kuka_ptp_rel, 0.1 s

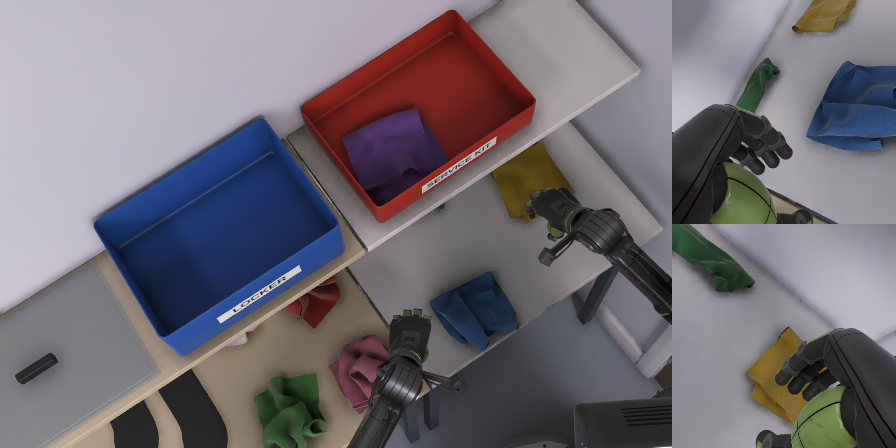R joints 14 27 -8 109 19 -78 17, 508 -280 106, 7 -1 -100, 100 -2 7, 42, tips 15 18 125, 21 76 125, 4 75 125, -12 76 122, -28 77 109. L joints 46 43 -67 115 41 -54 25, 448 70 113, 8 -7 -99, -72 69 -11, 47, tips 15 -16 124, 21 -78 125, 4 -78 125, -13 -78 122, -28 -81 109. Torso joints 469. Base. Camera 50 321 1932, 36 -13 -92, -55 -83 -10

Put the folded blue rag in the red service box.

R: GRIP(41.9)
L: PTP_REL {A1 0.63, A2 -1.39, A3 -1.28, A4 -1.47, A5 2.19, A6 1.24, A7 -3.80}
L: GRIP(46.9)
